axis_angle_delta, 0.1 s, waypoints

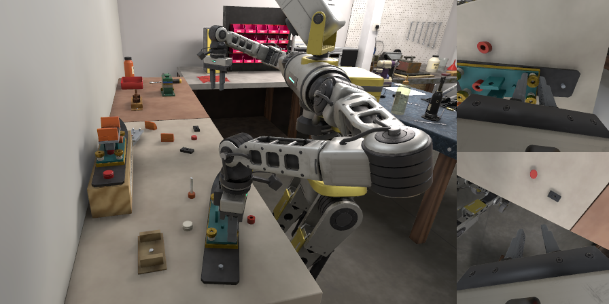R 336 -390 211, 0 0 -100, 81 -59 0, 34. L 283 341 45, 0 0 -100, 18 98 1, 22. Base. Camera 319 908 514, -3 -91 -42, -100 1 3

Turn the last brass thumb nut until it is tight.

right position: 0.1 0.5 0.0; rotation: -0.88 0.47 0.04 0.4
left position: 0.0 0.0 -0.5; rotation: -0.18 0.35 -0.92 0.4; gripper: 0.0
base: 0.0 0.0 0.0
